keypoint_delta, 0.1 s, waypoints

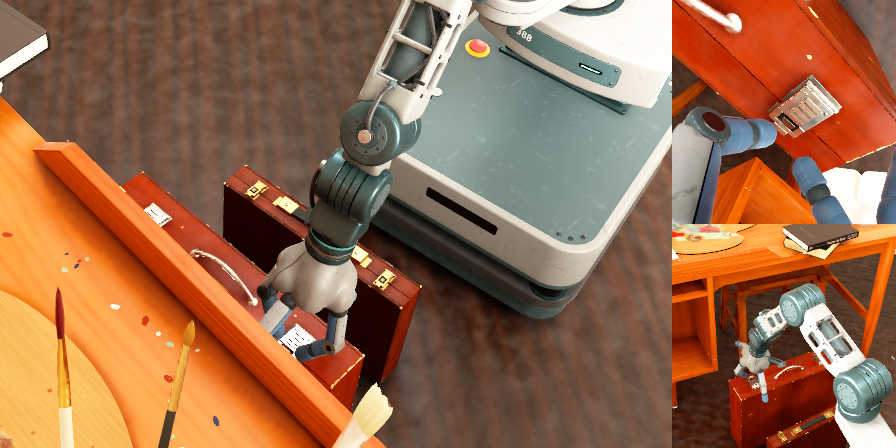R 50 1085 641, -21 95 -24, 75 0 -67, 26, tips 0 -22 157, 123 0 139, 0 23 156, -123 0 139. Camera 1459, 8 79 61, 99 -10 0

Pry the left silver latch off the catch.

R500501500497500504504500498t500497501i502500499m500501501r499500499
